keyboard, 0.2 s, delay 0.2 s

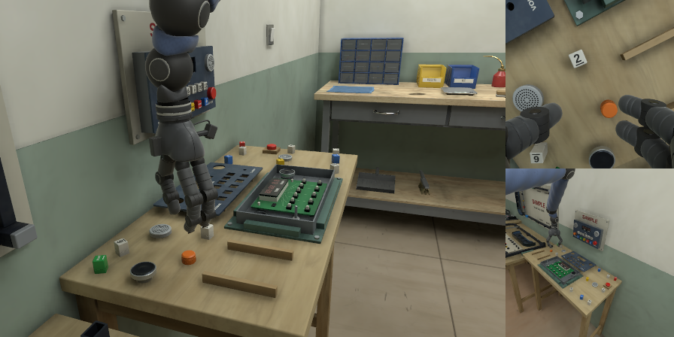R -133 319 648, 2 100 0, 65 -1 -76, 60, tips 0 -42 177, 15 40 179, -15 41 178. Base. Camera 404, -1 34 94, 100 2 0

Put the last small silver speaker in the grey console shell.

> a19 f8 s30
